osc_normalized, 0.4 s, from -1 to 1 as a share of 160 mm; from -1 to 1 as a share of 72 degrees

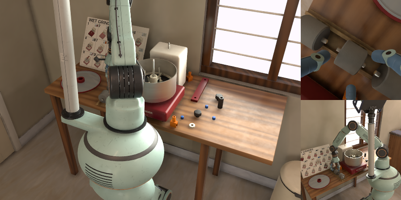R 342 308 76, -20 2 -98, 97 10 -20, 72, tips 0 -44 147, 38 22 146, -38 22 147. Base. Camera -789 -484 979, 71 36 -61, 44 -90 -2

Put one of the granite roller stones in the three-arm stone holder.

[-0.001, 0.001, -0.160, -0.001, 0.001, -0.004, -0.01, 0.000, 0.000, 0.000, 0.000, 0.000, 0.000, 0.000, 0.000, 0.000, 0.000, 0.000, 0.000]
